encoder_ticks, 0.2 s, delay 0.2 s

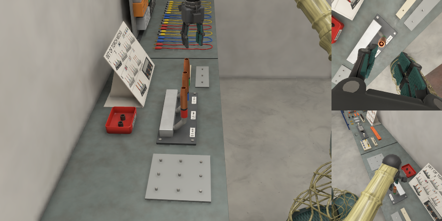R joints 155 56 36 102 -59 -89 105, 666 -427 311, 1 0 -100, -97 -26 -1, 50. Torso joints 533. Base. Camera 825 870 879, -2 -82 -58, -100 6 -5
3809,2680,2458,3207,1377,1040,3240,50,533,0,0,2048

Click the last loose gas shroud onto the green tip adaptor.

3847,2691,2458,3229,1389,1012,3255,50,533,0,0,2048
